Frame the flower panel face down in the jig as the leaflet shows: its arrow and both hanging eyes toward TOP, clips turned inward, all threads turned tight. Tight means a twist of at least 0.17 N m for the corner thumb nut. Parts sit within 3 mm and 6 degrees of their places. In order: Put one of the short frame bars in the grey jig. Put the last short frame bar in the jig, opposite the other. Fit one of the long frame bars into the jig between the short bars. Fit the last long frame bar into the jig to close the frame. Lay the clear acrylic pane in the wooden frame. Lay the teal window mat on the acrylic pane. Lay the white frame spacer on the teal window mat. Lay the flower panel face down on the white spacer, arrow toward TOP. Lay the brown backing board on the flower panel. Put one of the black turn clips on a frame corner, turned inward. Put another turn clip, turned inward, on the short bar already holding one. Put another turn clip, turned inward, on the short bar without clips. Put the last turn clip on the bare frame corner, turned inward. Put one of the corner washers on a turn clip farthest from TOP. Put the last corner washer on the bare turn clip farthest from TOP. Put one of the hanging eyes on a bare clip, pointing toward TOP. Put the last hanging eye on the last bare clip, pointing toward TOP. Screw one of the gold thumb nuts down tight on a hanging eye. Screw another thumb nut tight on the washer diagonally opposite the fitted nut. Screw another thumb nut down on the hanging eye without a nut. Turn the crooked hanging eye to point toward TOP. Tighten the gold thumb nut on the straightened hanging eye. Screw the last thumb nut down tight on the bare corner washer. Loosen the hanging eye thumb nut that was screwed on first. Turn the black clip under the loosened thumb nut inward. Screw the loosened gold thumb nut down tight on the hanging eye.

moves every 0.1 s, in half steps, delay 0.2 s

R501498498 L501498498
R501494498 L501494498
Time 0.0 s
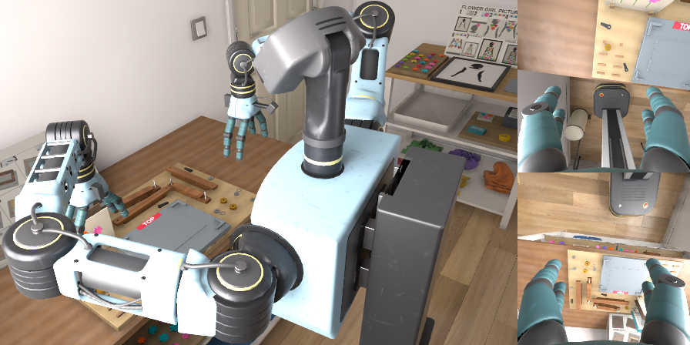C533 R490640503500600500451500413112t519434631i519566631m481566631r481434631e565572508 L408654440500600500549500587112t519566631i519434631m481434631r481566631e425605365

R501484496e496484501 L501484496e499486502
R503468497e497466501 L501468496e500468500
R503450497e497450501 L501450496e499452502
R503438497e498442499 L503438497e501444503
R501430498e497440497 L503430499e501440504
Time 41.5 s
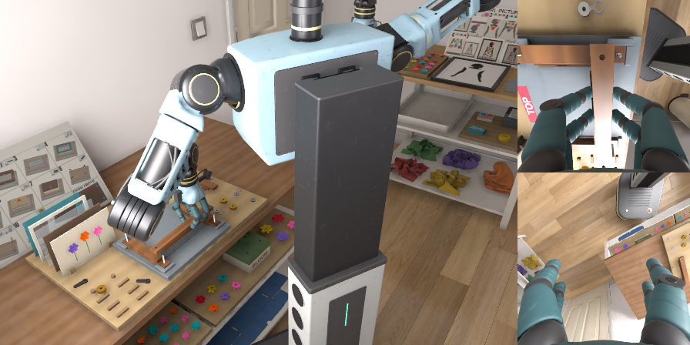C533 R577619585500600500410500457112t519434631i519566631m481566631r481434631e634557535 L447703503500600500580500440019t519516630i519481631m481482631r481517630e436637428

L509500492
L517502487
L522502484501500503500
L522502484
L517500487501502503500
hold
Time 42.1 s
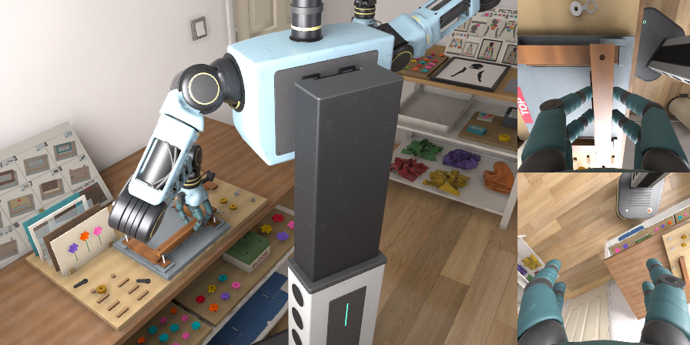C533 R577619585500600500410500457112t519434631i519566631m481566631r481434631e634557534 L450703501499600501580501440019t519516630i519481631m481482631r481517630e437637426

hold
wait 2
L501500498
L501502498
L501506498t500473486i500544469m500542470
L501510498
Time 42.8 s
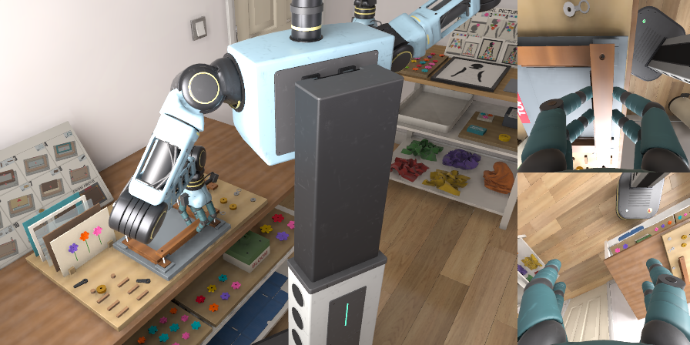C533 R577619585500600500410500457112t519434631i519566631m481566631r481434631e634557534 L452703500499600501579502439019t519516630i519481631m481482631r481517630e438636425

L499512497
L499512497498500499500
L499514497497500497500
L501514498495500496500
L501514498493500496500
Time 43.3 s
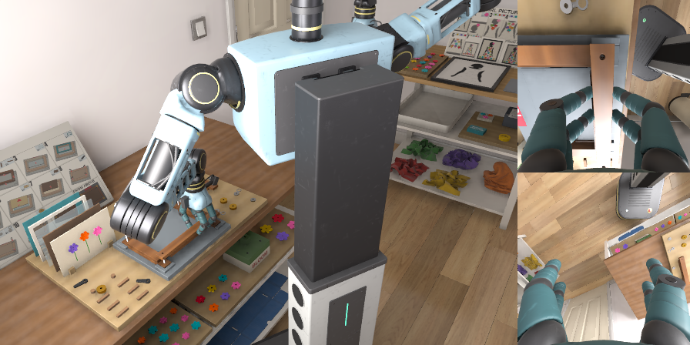C533 R577619585500600500410500457112t519434631i519566631m481566631r481434631e634557534 L452706500499600500579501439019t519516630i519481631m481482631r481517630e438637426

L501512498493500496500
L501510498
L501508498
L503506499
L502504501502500501500
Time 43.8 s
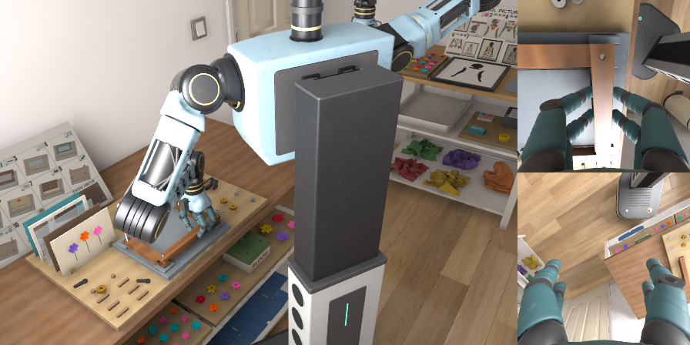C533 R577619585500600500410500457112t519434631i519566631m481566631r481434631e634557534 L452709500502600496579496439019t519516630i519481631m481482631r481517630e439639428

L502502501503500499500
L500500500503500497500
L497500501
L495500503502500501500
L495498503503500503500
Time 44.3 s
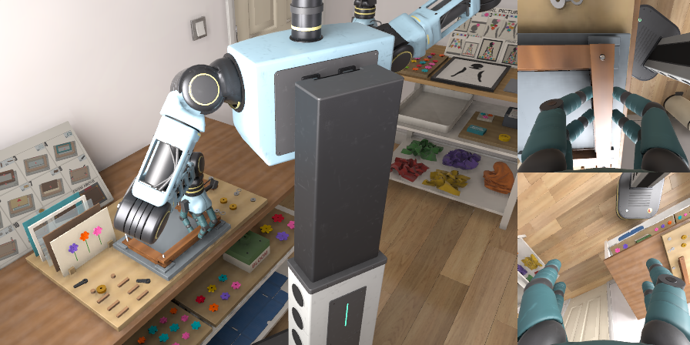C533 R577619585500600500410500457112t519434631i519566631m481566631r481434631e634557534 L452710500503600497579496439019t519516630i519481631m481482631r481517630e439639428

L496500501504500506500
L496502499506500506500
L499504497506500506500
L501504496
L504504495501500503500
